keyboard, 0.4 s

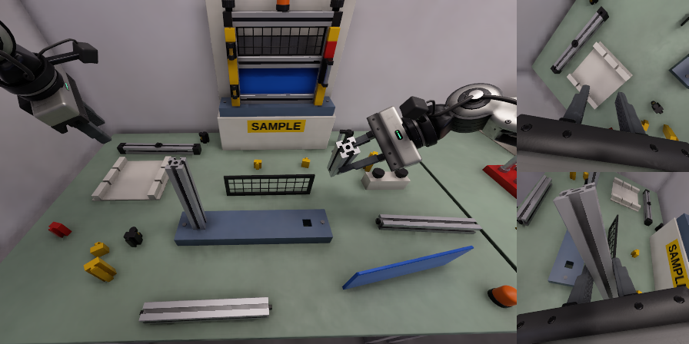R 179 282 319, -78 61 10, -28 -49 83, 30. L -340 234 365, 0 92 40, 52 34 -78, 41. Base. Head 0 45. Camera 478, 0 71 71, 100 0 0

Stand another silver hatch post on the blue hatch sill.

R> a38 r2 s41 k24 e8 j14 x10
